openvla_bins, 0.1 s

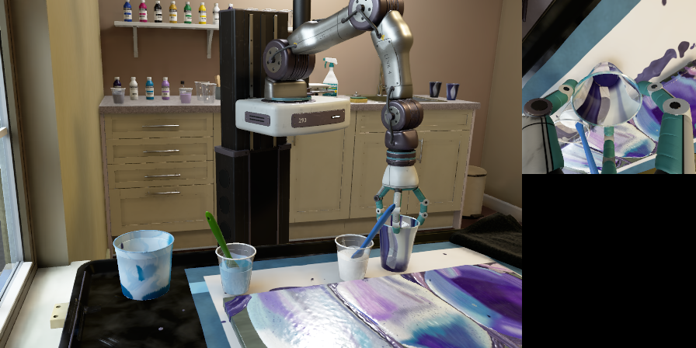R 298 102 1032, 3 98 21, 61 14 -78, 80, tips 0 -50 124, 39 23 123, -39 23 123. Camera 455, 2 -97 -24

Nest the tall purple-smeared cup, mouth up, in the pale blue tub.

128 128 128 128 128 128 139 128 128 128 128 128 128 128 127 128
